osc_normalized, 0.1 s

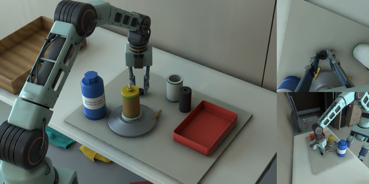R 613 -138 39, -1 1 -100, 26 -97 -2, 29. Base. Camera -664 -538 1116, 74 23 -63, 27 -96 -4

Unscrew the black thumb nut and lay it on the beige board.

[0.003, 0.001, 0.006, 0.000, -0.004, -0.003, 0.99, 0.000, 0.000, 0.000]
